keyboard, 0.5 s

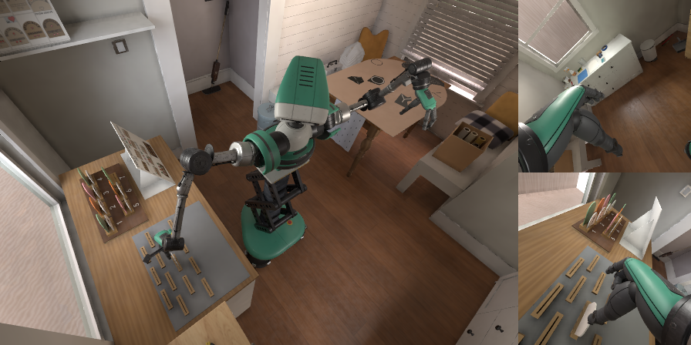R -365 1123 413, -10 99 -8, -65 0 76, 63, tips 15 -6 124, 15 100 126, 6 44 74, -10 40 66, -22 39 60. L 728 676 852, 0 100 0, -60 0 80, 96, tips 15 12 123, 21 -106 124, 4 -106 125, -13 -107 122, -28 -104 102. Base. Camera 1268, 5 79 61, 100 -6 0

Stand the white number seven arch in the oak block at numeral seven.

R> d33 f46 s18 e3 x1
